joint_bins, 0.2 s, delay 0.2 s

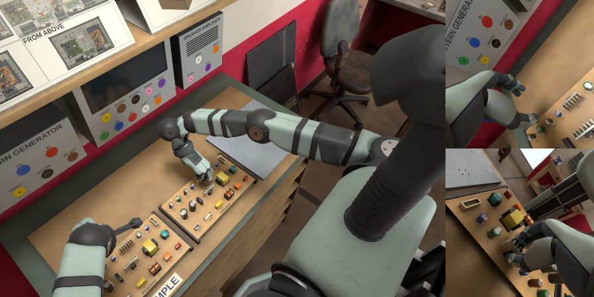R joints 89 -11 13 28 -41 -103 -128, 500 -60 55, -3 -1 -100, -99 -12 3, 12, tips 12 26 104, 20 51 105, 5 50 105, -9 36 47. L joints 129 61 47 116 51 16 -41, 510 299 154, 0 0 -100, -100 0 0, 44, tips 12 -11 104, 20 -67 105, 5 -67 106, -9 -34 55. Torso joints 708. Base. Camera 93 338 904, 40 -49 -78, -75 -66 3

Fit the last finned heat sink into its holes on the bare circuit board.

129 128 128 129 127 128 129 41 128 121 130 128 131 129 128 132 129 128 128 128 128 128 128 128 128 128 128 140 128 128 128 128 128 128 128 128 128 128 128 128 128 128 128 128
